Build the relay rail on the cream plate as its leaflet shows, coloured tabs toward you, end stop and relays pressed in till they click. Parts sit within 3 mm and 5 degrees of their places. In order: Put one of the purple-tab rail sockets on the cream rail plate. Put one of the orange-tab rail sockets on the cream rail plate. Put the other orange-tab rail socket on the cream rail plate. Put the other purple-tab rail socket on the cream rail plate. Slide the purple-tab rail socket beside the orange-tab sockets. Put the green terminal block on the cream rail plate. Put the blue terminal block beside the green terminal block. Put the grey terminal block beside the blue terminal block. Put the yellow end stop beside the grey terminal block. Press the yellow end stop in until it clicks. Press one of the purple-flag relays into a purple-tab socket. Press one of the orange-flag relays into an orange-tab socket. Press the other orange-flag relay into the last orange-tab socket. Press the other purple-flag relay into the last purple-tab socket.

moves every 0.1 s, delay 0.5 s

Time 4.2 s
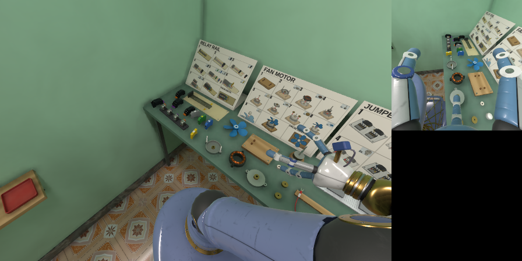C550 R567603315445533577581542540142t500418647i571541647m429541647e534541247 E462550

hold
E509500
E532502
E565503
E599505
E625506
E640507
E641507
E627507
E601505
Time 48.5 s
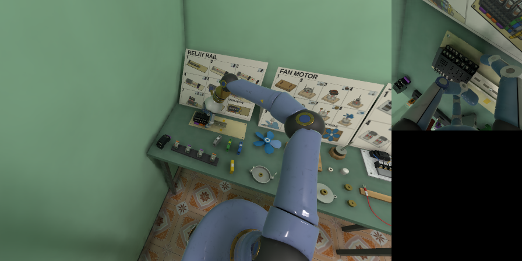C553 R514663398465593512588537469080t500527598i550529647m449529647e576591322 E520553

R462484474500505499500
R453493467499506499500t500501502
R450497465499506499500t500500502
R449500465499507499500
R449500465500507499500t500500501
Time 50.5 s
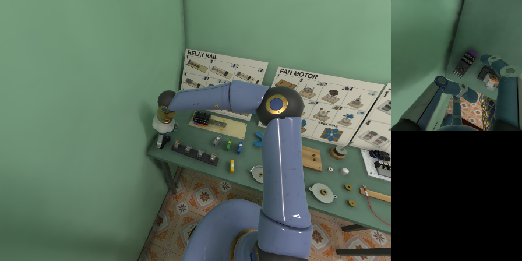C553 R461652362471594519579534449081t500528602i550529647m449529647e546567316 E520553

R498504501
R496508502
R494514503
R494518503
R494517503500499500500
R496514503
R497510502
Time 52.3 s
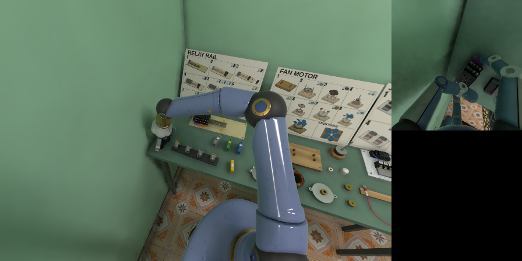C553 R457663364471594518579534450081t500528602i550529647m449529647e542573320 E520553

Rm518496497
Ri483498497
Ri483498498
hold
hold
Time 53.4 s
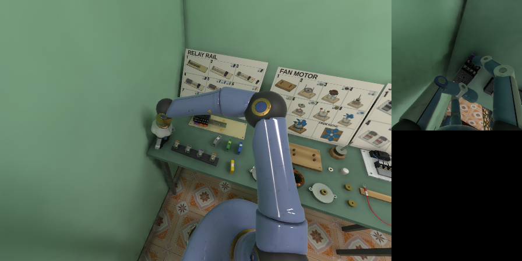C553 R457663364471594518579534450063t500528602i541519648m459519647e542573320 E520553

R541478508499535500500
R548489511499541500500
R550496511500543499500
R551500511500543499500
R551500511500543499500
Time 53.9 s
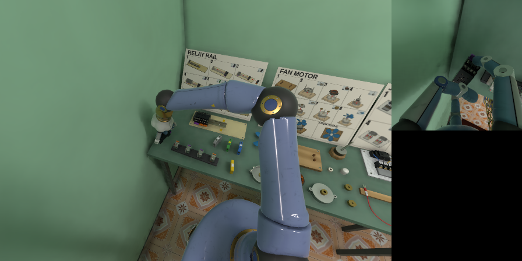C553 R461651365473594522573535441063t500528602i541519648m459519647e544567316 E520553

R550500512500543499500
R550499512500543499500
R550499512500543499500
R550500512500543499500
R550501512500543499500
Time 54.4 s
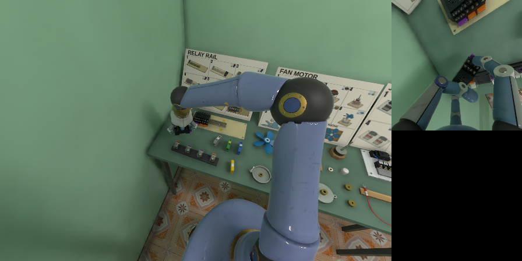C553 R487647371493594534513535407063t500528602i541519648m459519647e546553304 E520553

R550500512500543499500
R550500513500542499500
R550500513501542499500
R549501513500542499500
R547502512500540499500
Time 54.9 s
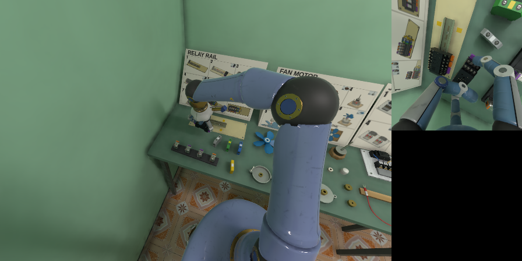C553 R514647377518594529444534425063t500528603i541519648m459519647e545550301 E520553

R541511511500534499500
R533520508501527499500
R520526505501517499500
R509526502500508499500
R503520501
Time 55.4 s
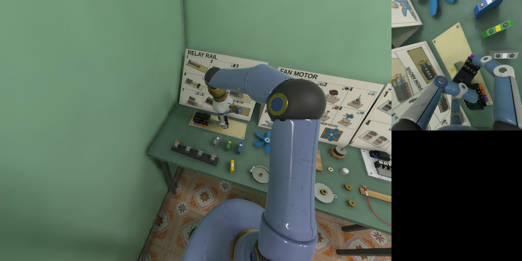C553 R541647383533594508407534486063t500528602i541519648m459519647e547556307 E520553

R501512500
R500505499
hold
hold
hold
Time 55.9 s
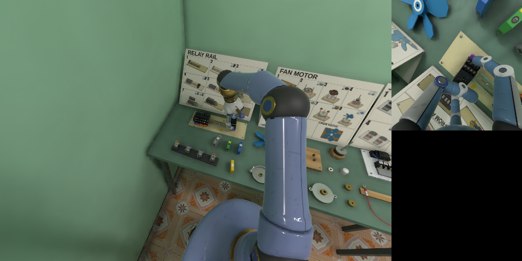C553 R553658385535593496408535519063t500528602i541519648m459519647e549566315 E520553

hold
R496502501
R493503502
R492504502
R493504502
R493502502
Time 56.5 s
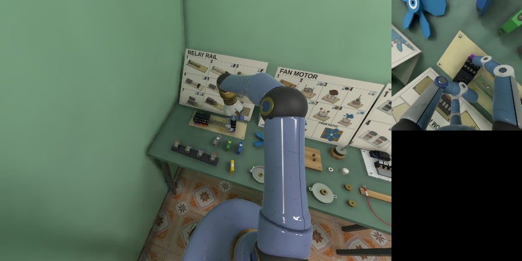C553 R554660385535593496408535518063t500528602i541519648m459519647e549567316 E520553

R493501502
R495500500
R497500499500501500500
R497500498500505500500
R495500498500509500500
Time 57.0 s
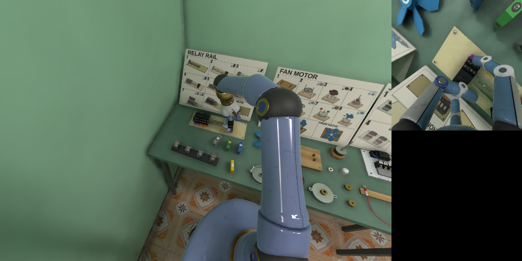C553 R550662386535593496408535518063t500528603i541519648m459519647e548569317 E520553

R493500500500509500500
R491500501500507500500
R489500503500504500500
R486500504
R476499508
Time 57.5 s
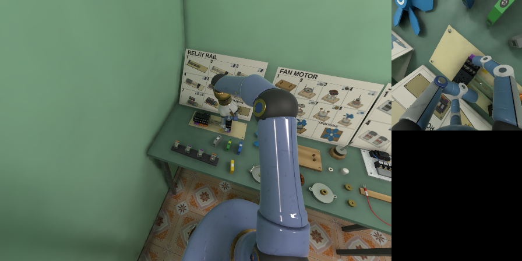C553 R548662386535593495409535523063t500528602i540518648m459518647e546570318 E520553

R467498510
R465499511
R472500509
R480500507
R487500504
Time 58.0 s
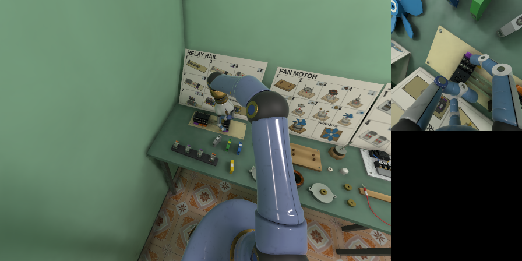C553 R543662387535593491412536531060t500528602i540513647m459514647e543573320 E520553

R495500502
hold
hold
R500494500
R500487500500499500500
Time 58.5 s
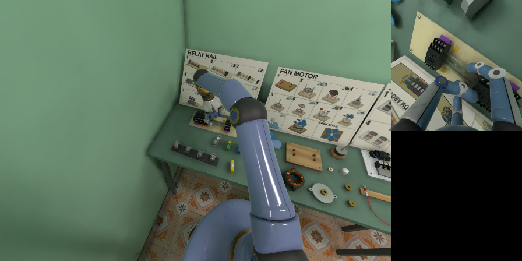C553 R529662392534593491412535531041t500528602i524517646m476516645e534582323 E520553

R501480499500493500500
R503476499500485500500
R505480497500475500500
R506487497500466501500
R507492496499461501500
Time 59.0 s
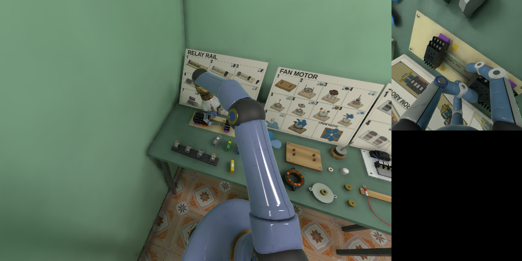C553 R528661392535593492412535531041t500528603i524517646m476516645e533582323 E520553

R508494497499460500500
R507496497500460500500
R507497497500459501500
R508498497500459501500
R509499497500460501500
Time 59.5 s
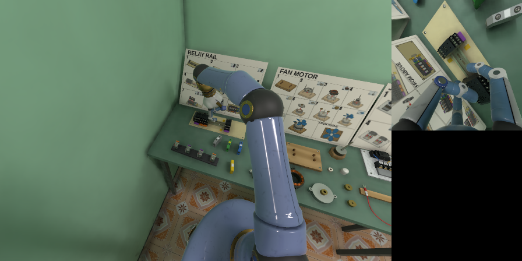C553 R530652392535594506407535492041t500528602i524517645m476516645e538570318 E520553

R508499497499460501500
R508499498499459501500
R508500498500459501500
R509500498500459501500
R509500498500459501500
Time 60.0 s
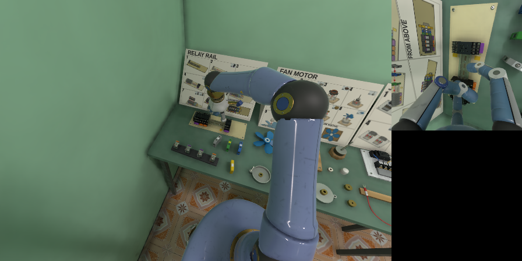C553 R533650391522593528438535430041t500528602i524517645m476516645e550557308 E520553

R508500499500459501500
R508500499500459501500
R508500499500459501500
R508500499500460501500
R507500499500462501500
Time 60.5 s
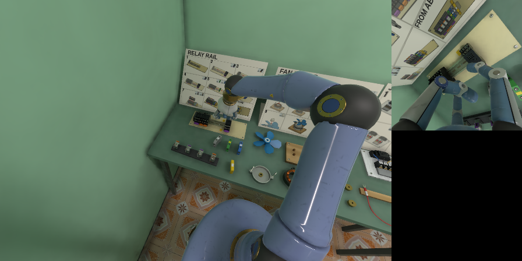C553 R537650390499594535502535406041t500528603i524517645m476516645e567555302 E520553

R506501500500466501500
R505502500501471500500
R503502500501477500500
R502502499500482500500
R502502500500488500500
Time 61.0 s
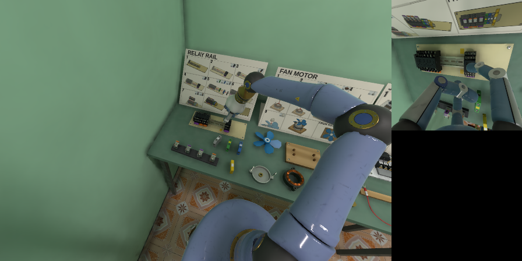C553 R540650388476594525564534431041t500528602i524517645m476516645e587568303 E520553

R501502500500493500500
R500502499500497500500
hold
hold
hold
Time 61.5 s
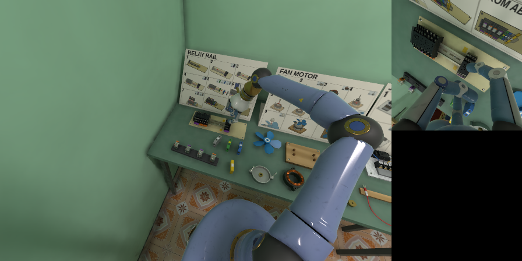C553 R542651388468594513587534465041t500528602i524517645m476516645e593580306 E520553

hold
Ri517507502m483508503
Ri519508503m481508503
Ri518508501m481509502
Ri514507499m485508499
hold
Ri506503499
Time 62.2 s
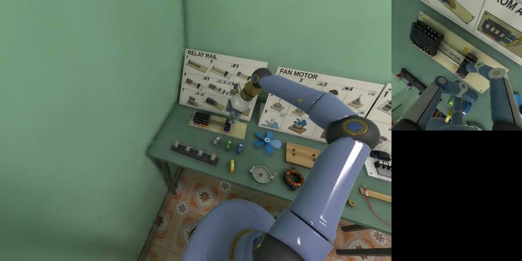C553 R542652388468594511589534469041t500528602i524517645m476516645e594581307 E520553

Rm498501500
hold
hold
hold
R501503500500498500500
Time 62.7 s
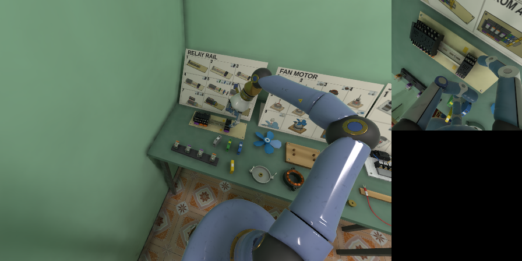C553 R542652388468594511589534469076t500528603i548527647m452528647e594581307 E520553

R501507500500497500500
R498514501500497500500
R495519501
R494518501500499500500
R495514501
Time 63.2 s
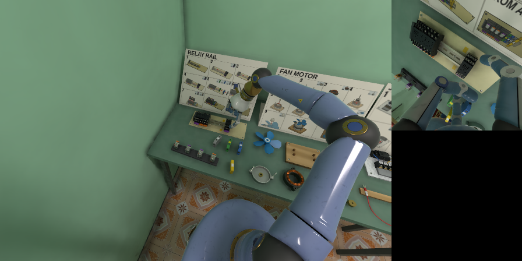C553 R542652388468594511589534469080t500528603i550529647m450529647e594581307 E520553

R496511501
R497508501
hold
hold
hold
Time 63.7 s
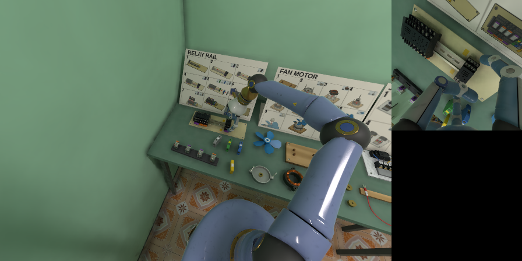C553 R541659388467594510590534473080t500528602i550529647m450529647e593585309 E520553

hold
hold
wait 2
Ri484491500m517490500
hold
Ri485491500m516491500
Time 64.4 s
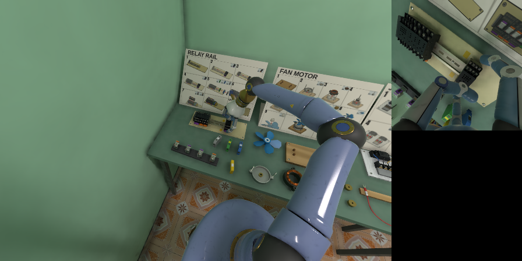C553 R540662389467594510590534473080t500528602i550529647m450529647e593587311 E520553

Ri484493499m517492498
Ri483494498m518494497
Ri483496498
Ri484498498m517497497
hold
hold
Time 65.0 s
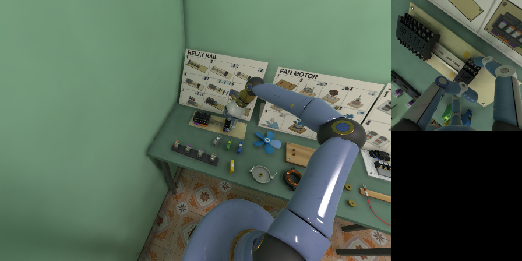C553 R540662389467594510590534473064t500528602i541521647m459521648e593587310 E520553

hold
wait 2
R500500500500502501500
R499500500500504501500
R498499501
R496499501
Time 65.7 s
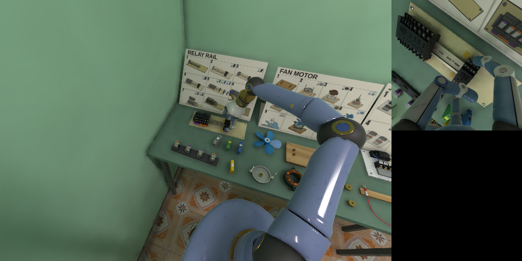C553 R540662389467594510590534473063t500528602i541519648m459519648e593587310 E520553

R495500501
R494500502
R494500502
R494500502
R495499502
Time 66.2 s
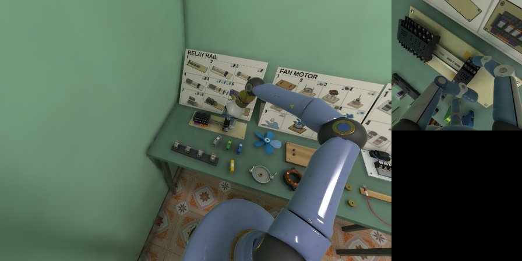C553 R539662389467594511589535469063t500528602i541520648m459519648e593587310 E520553

R495499501
R497500501
hold
hold
hold
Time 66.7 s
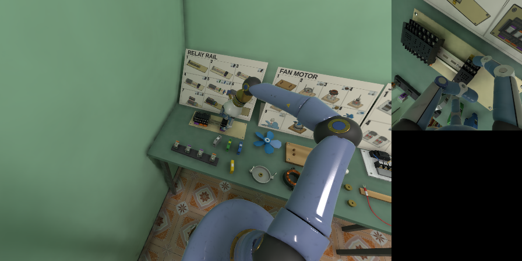C553 R536662390467594511589535470063t500528602i541519648m459519648e591587312 E520553

R496499501
R491499503
R483500505
R477500507
R475500508
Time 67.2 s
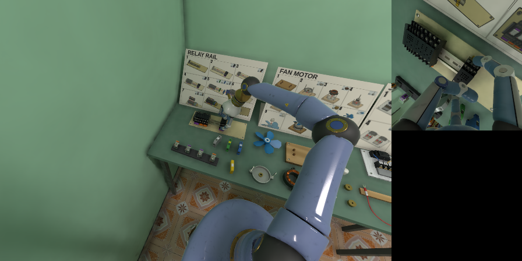C553 R535662390467594511589535469063t500528603i541519648m459519648e590587312 E520553

R479500507
R484500505
R489500504
R492499503
R495499502
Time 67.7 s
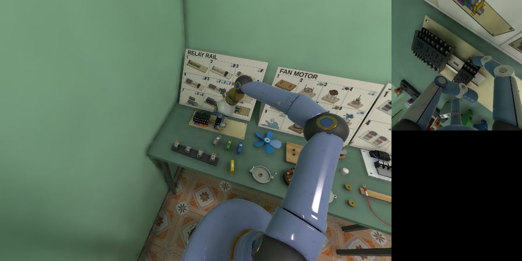C553 R527662393467594511589535470063t500528602i541520648m459519648e586588315 E520553

R497500501
hold
hold
hold
hold
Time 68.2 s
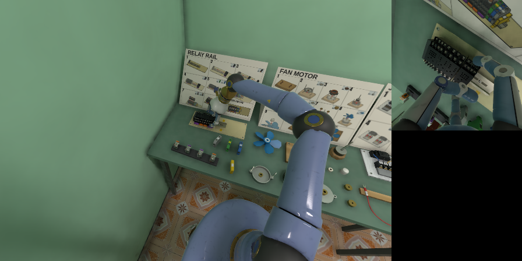C553 R520662395467594511589535469063t500528602i541520648m459519648e580589319 E520553

Ri514508500m486508500
Ri518511499m482511499
Ri519510498m481510498
Ri507505498m493505498
Ri496500499m503501499
Ri493499500m507499500
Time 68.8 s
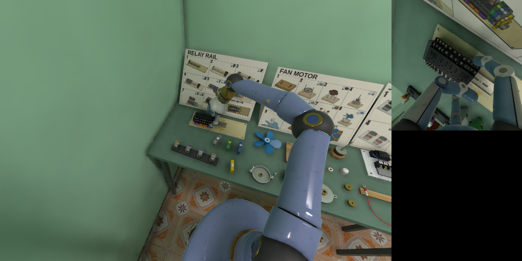C553 R520662396467594511589535470064t500528602i541520648m459520648e579589319 E520553

Ri494499500
hold
Rt500500499m502500500
Rt500499496i499500500
hold
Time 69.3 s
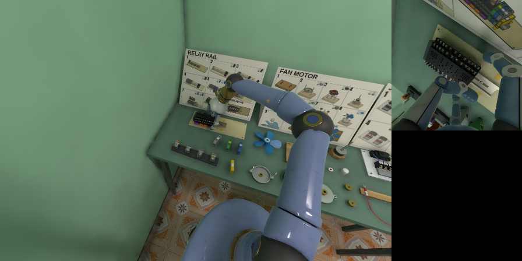C553 R520662396467594511589535470086t500528603i555530646m445530646e579589319 E520553

Rt500499497
R500499499
R500494499
R500488499
R501478498
R504471493t500500501
R512475479500501500500
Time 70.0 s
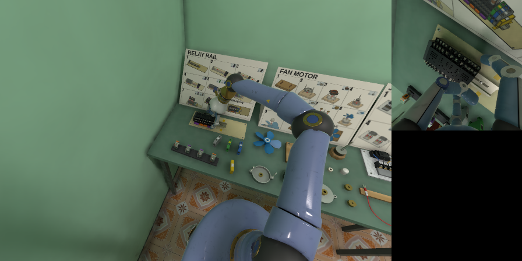C553 R520662396467594511589535469080t500527598i551529647m449529646e579589319 E520553

R520485465500502499500t500501501
R525493456499502499500t500501502
R525497454499502499500
R525500455499502500500t500500502e525477462
R524500455499502500500t500500502e522479462
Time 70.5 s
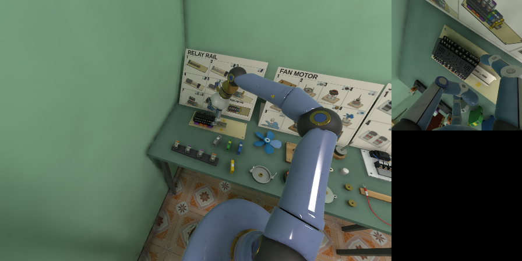C553 R521652393467594512588535469080t500527598i551529647m450529646e580584317 E520553

R522500459498502499500
R520501465
R515504473
R511506480499501500500
R506508488
